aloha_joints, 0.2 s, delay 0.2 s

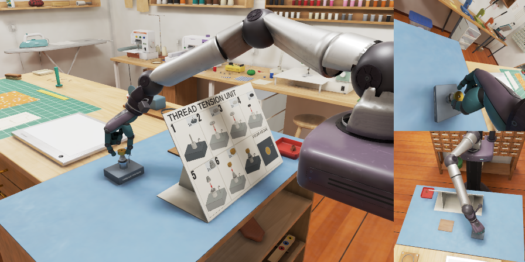R joints 19 81 51 58 -34 32 -41, 722 126 91, -1 -2 -100, 63 78 -2, 16, tips 15 25 125, 15 68 126, 6 43 74, -10 40 66, -21 39 60. Torso joints 854. Base. Camera -51 661 546, 60 -70 -39, -76 -65 -1
[0.336, 1.422, 0.884, 1.013, -0.598, 0.556, -0.714, 0.17, 0.015, 0.025, 0.125, 0.015, 0.068, 0.126, 0.006, 0.043, 0.074, -0.010, 0.040, 0.066, -0.021, 0.039, 0.060, 0.854, 0.000, 0.000, 0.000]

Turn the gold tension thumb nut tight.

[0.362, 1.523, 1.042, 0.873, -0.587, 0.771, -1.028, 0.13, 0.015, 0.026, 0.125, 0.015, 0.061, 0.126, 0.006, 0.043, 0.074, -0.010, 0.040, 0.066, -0.021, 0.039, 0.059, 0.854, 0.000, 0.000, 0.000]
